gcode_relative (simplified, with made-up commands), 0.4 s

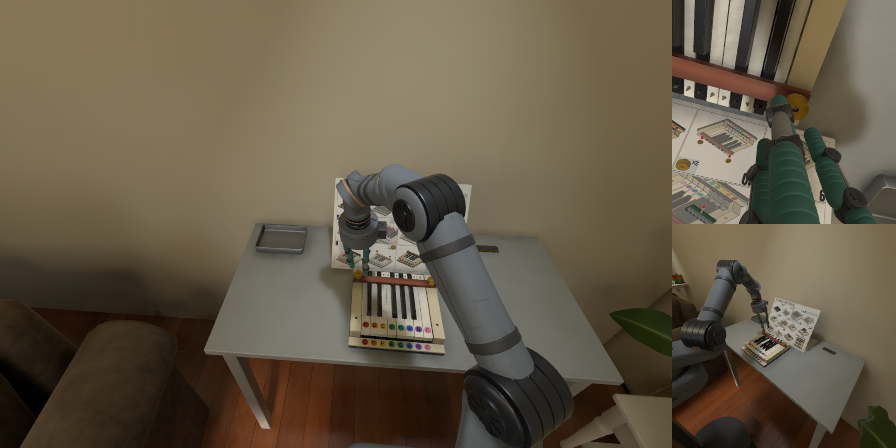R 625 151 105, 13 -9 -99, -84 53 -16, 38. Base. Camera 23 176 799, 74 6 -67, 8 -100 0

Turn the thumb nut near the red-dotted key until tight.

G91 G1 X-1.2 Y2.1 Z2.0 A0.7 B1.5 C33.9 S38.5
